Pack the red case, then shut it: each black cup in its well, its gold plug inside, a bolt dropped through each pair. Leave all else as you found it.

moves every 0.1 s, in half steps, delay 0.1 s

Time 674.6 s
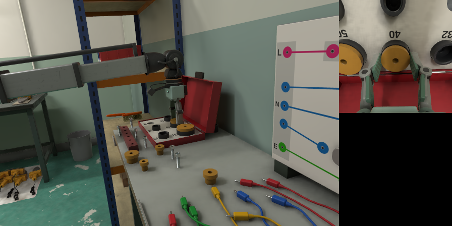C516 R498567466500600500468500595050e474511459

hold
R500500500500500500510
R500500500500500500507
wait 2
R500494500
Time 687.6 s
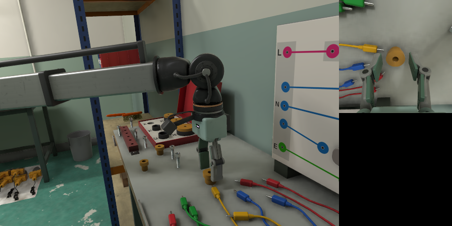C516 R515570369500600500468500595048e490514373

hold
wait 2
R500500500500498500460
R500500500500498500460
R500500500500500500460
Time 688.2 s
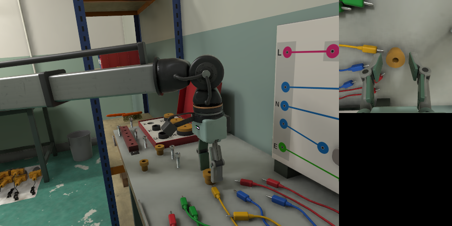C516 R515570369500600500468500595048e490515373

hold
R500500500500500500463
hold
R500492500
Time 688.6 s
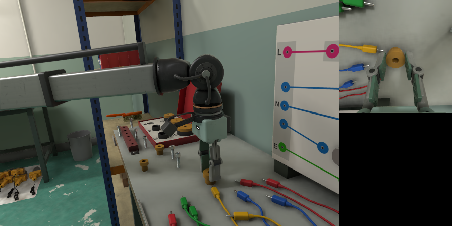C516 R515570369500600500468500595032e490515373

R499476503
R491456522
R477442554
R463440587
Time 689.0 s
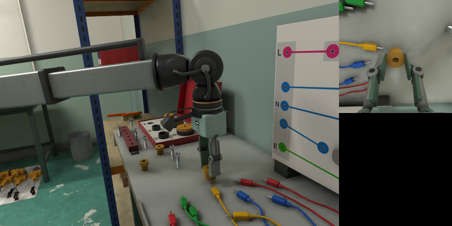C516 R514568370500600500467500595032e490512374

R451448614
R443458628
R440468637
R439478640
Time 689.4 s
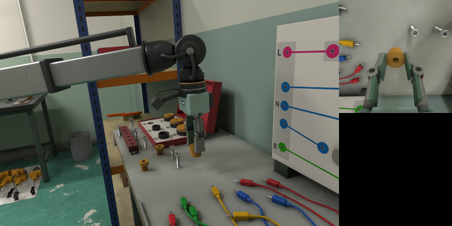C516 R507559387500600500467500594032e483505387

R438484643
R438490643
R439494644
R438498643
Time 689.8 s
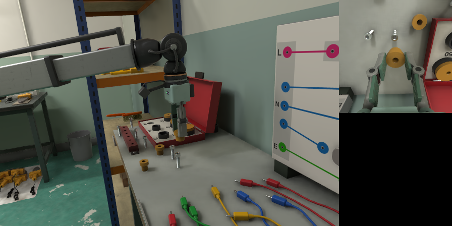C516 R498557408500600500467500594032e474503406

R439504640
R444508625
R454512604
R469514574
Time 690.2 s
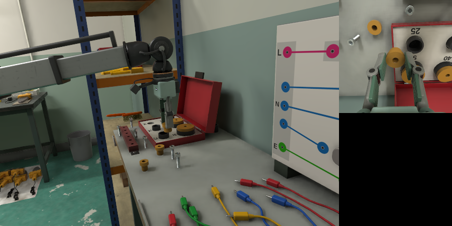C516 R490557427500600500467500594032e465503424

R480514548
R490510525
hold
hold
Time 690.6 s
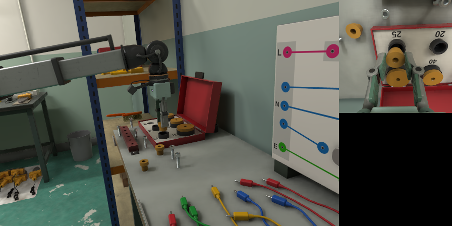C516 R486559436500600500467500595032e461505432

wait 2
R500510500
R500520500
R501532502
R501536502
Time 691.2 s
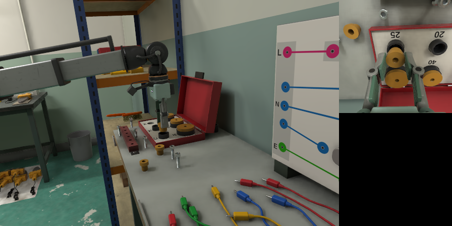C516 R486560437500600500467500595032e461506433

R500534500
R498528501
hold
R500508500
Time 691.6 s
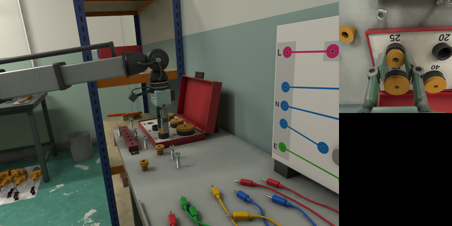C516 R486565437500600500467500595032e461510433

hold
hold
R500502500500500500510
R500502500500500500508
hold
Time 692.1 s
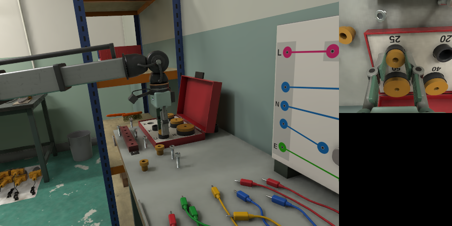C516 R486566437500600500467500595032e461511433

hold
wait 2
R500498500
R500486500
R499476498500498500500
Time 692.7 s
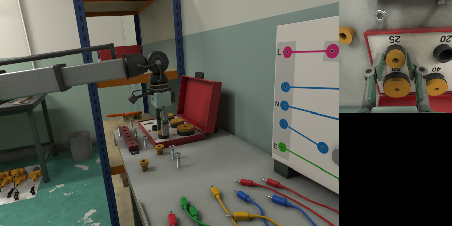C516 R486566437500600500467500595040e461511433

R499472491500492500500
R497476481500482500500
R497484469500470500500
R495490458500460500500
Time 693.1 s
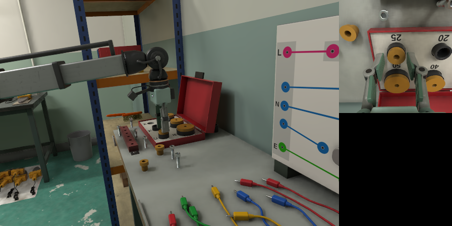C516 R486563436500600500464500593040e461508432

R494494449500452500500
R494498445500448500500
R494500442500448500500
R493502440498446501500
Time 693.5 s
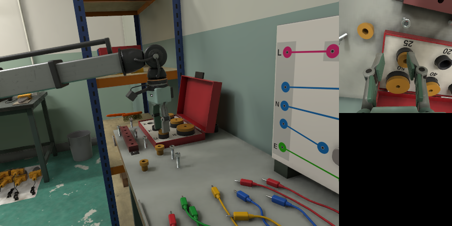C516 R485562429500600500445500583040e460507426

R493504440497448499500
R492508439499450498500
R494510445500458500500
R495512454500466500500
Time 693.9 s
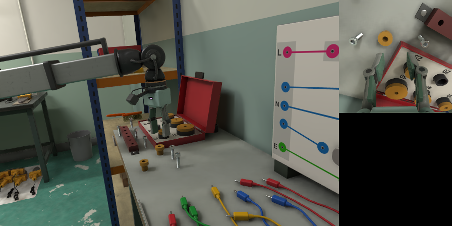C516 R484562420500600500424500565040e459508419

R497512464500476500500
R497510476
hold
R500504493
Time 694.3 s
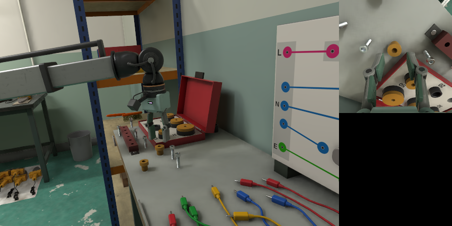C516 R483564415500600500415500553040e458509413

hold
hold
hold
R499508498
R499516498
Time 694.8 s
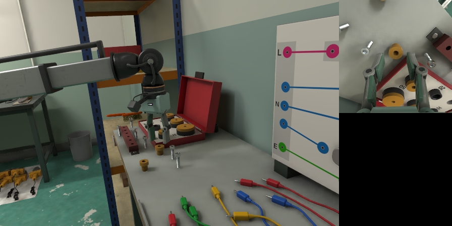C516 R483564413500600500414500552040e458510412

R499526498
R500530500
R500528500
R500522500
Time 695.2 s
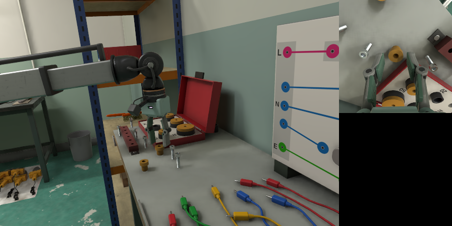C516 R483567413500600500414500552040e458512412

R500514500
hold
hold
hold
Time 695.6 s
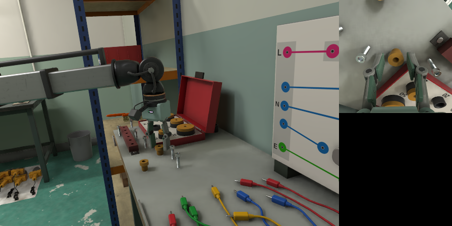C516 R483570413500600500414500552040e458515412

hold
R500500500500498500460
hold
hold
hold
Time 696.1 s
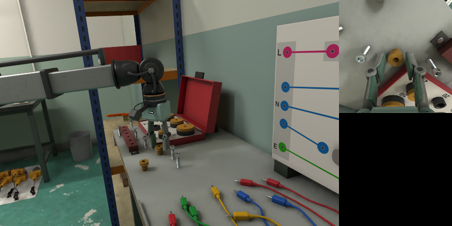C516 R483570413500600500414500551028e458515412

hold
hold
R498492501
R499476503500502500500
R493456516500508500500
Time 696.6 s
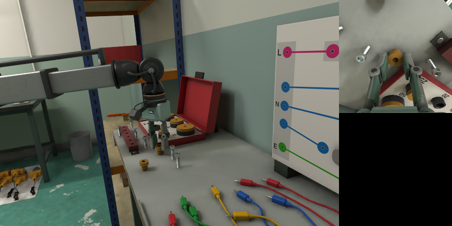C516 R483570413500600500414500551027e458515412

R483440541500520500500
R474436568500532500500
R470442592500540500500
R470456606500546500500
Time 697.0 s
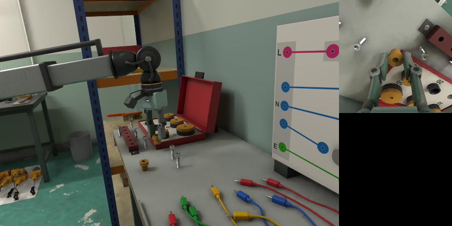C516 R481562419501600500420500560027e456508416

R475470610500548500500
R480480614500550500500
R488488616500550500500
R495496616501550502500
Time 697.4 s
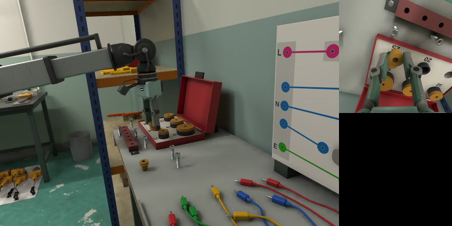C516 R477557433501600499434501575027e452503430

R500502613501550502500
R504508601500544500500
R508512585500536500500
R508514561502526499500
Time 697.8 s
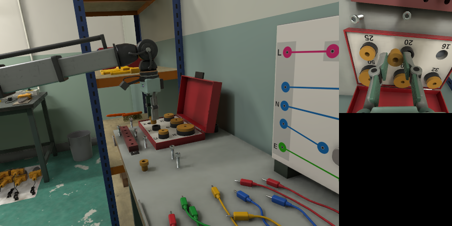C516 R477557451500600499456501590027e453503445

R507514538502518499500
R504512521
hold
hold
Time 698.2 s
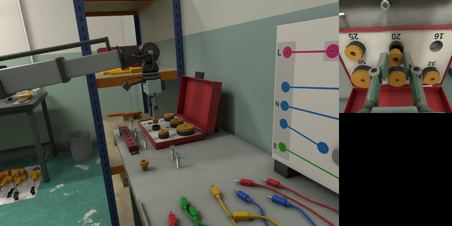C516 R478559458500600500467500594027e454505452

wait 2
R500508500501500502500
R499518498503500501500
R499530498
R499536498
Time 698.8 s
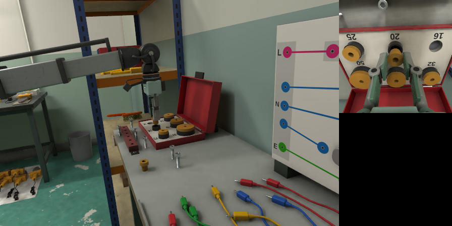C516 R478560459500600500468500595027e454506452

R500534500
R500526500
R500516500
hold
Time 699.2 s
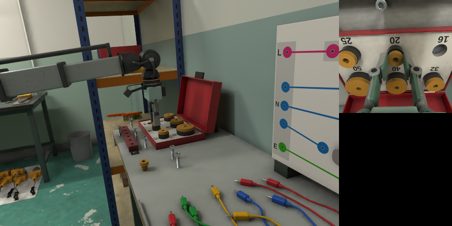C516 R478565459500600501468499595027e454510451

hold
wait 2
R500500500500500500510
R500500500500500500508
hold
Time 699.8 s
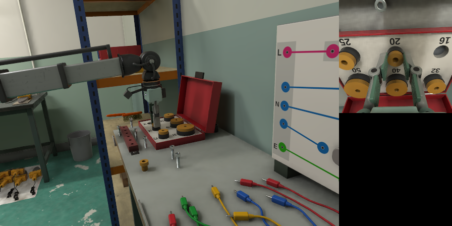C516 R478566459500600501467499595027e454511451

hold
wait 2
R500492500
R500480500
R489466493
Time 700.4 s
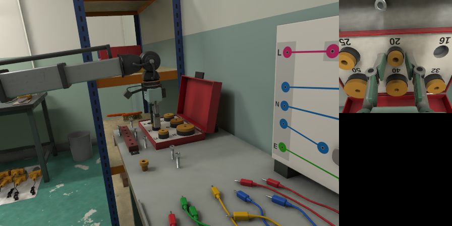C516 R478566459500600501467499595035e454511451

R467458481
R441462466
R416474453498500501500
R413490451
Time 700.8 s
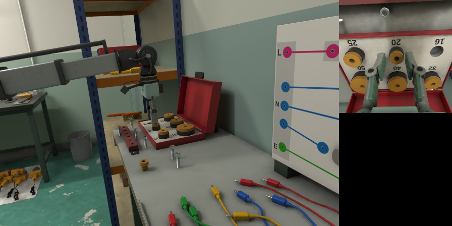C516 R474561457500600501467499595035e450506450

R423500456
R444506467
R463508478
R478506488
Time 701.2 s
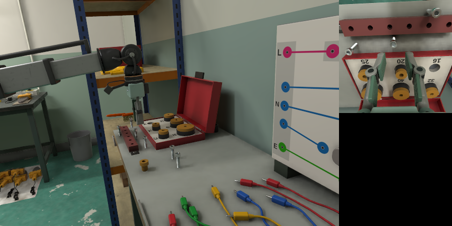C516 R462560450500600500467500595035e438506444

hold
hold
hold
hold
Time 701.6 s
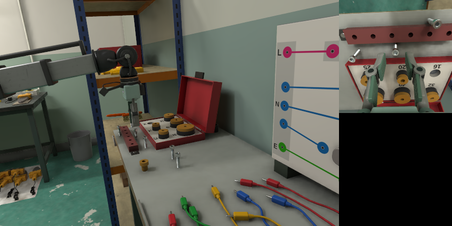C516 R460560448500600500468500595035e436506442

R500510500500500500491
R500518500
R500528500
R500532500
R500530500
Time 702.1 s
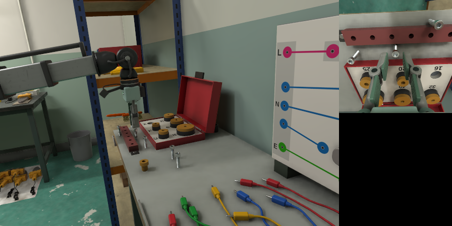C516 R460562448500600500468500595026e436508442

R500524500
hold
hold
hold
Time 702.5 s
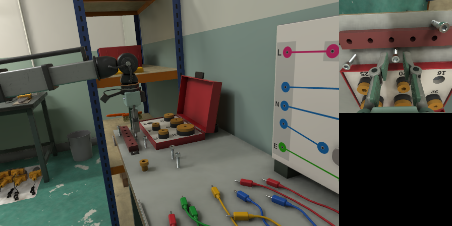C516 R460566448500600500468500595026e436511442

hold
R500500500500500500474
hold
hold
hold
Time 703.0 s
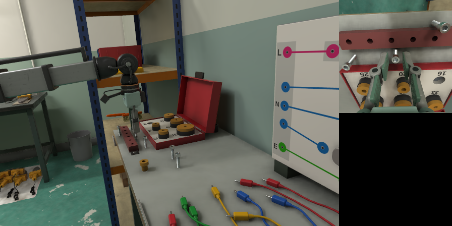C516 R460567448500600500468500595025e436512442

hold
hold
R500496500
R500482500
R504462502
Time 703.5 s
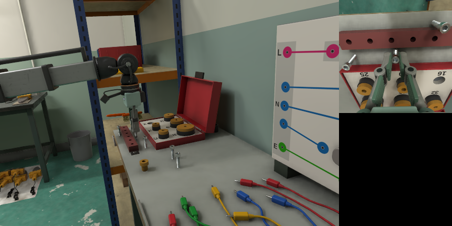C516 R460566448500600500468500595013e436512442

R518434510
R538414523
R569418539
R589434551
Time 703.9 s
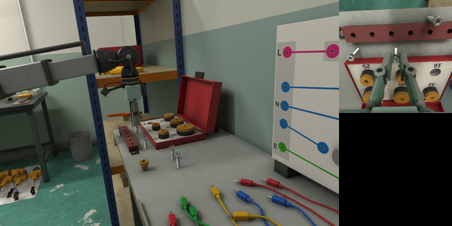C516 R461561449500600500468500595013e437505443

R591466551
R577492544
R551508529
R530514517
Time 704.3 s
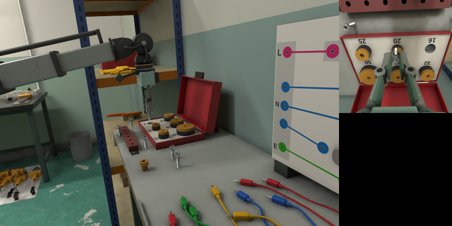C516 R473551456500600500468500595013e451498450

hold
R504506502
hold
R500502500
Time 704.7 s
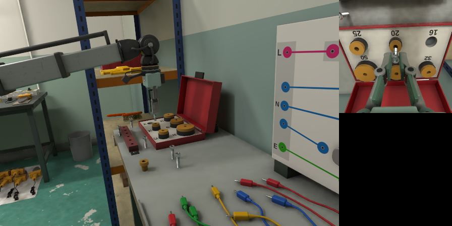C516 R478553459500600500468500595013e454499452

hold
hold
R500510500
R500520500
R502532499
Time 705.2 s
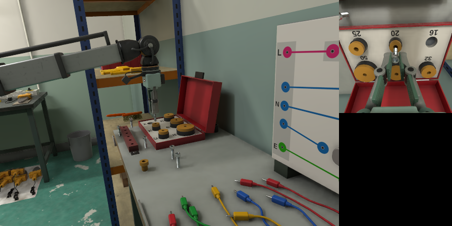C516 R478554459500600500468500595013e454500452

R502540499
R500544500
R500544500
R500538500
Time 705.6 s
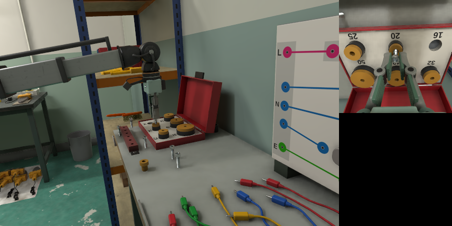C516 R478559459500600500468500595013e454504452

R500530500
hold
R500510500
hold
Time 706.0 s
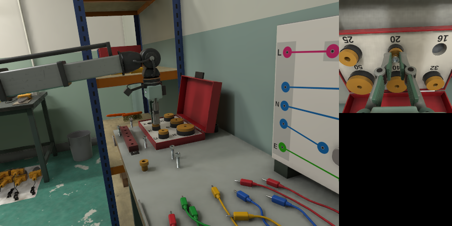C516 R478564459500600500468500595013e454509452

hold
hold
R500500500500500500513
hold
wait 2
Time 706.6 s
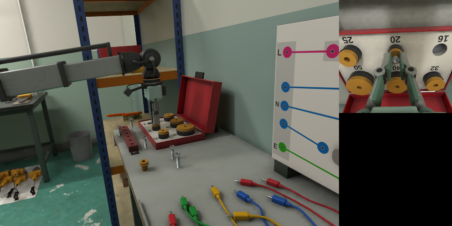C516 R478564459500600500468500595014e454509452

hold
hold
R500494500
R498482501
R485472502
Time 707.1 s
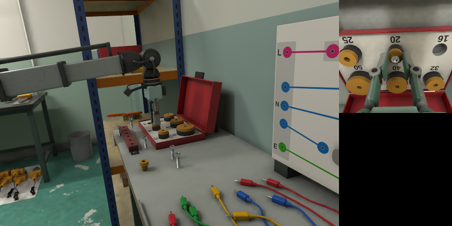C516 R478564459500600500468500595026e454509452

R460470504
R425476505
R389482508
R366490509
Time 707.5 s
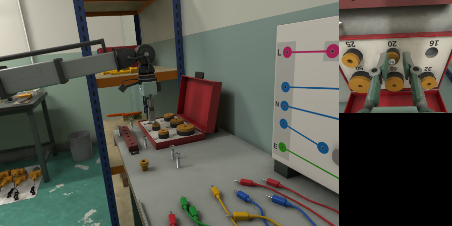C516 R472560459500600500467500595026e450506452

R354496509
R363504508
R385508508
R414510507
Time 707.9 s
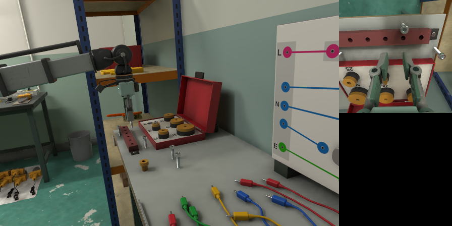C516 R451559461500600500467500595026e430505452

R444508505
R469506503
R484504501
hold
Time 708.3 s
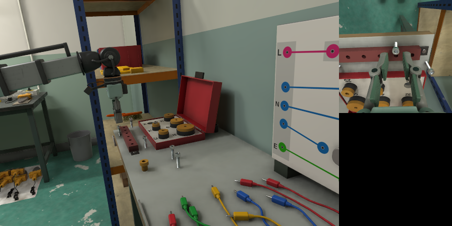C516 R442560461500600500467500595026e419506453

hold
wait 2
R502508499
R502518499
R502528499
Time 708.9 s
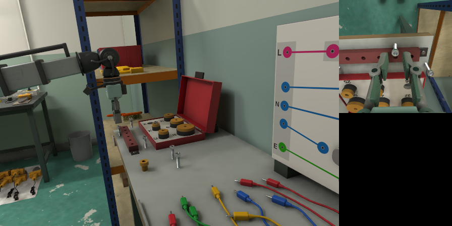C516 R441561461500600500468500595026e418507453

R500532500
R500526500
R500520500
hold
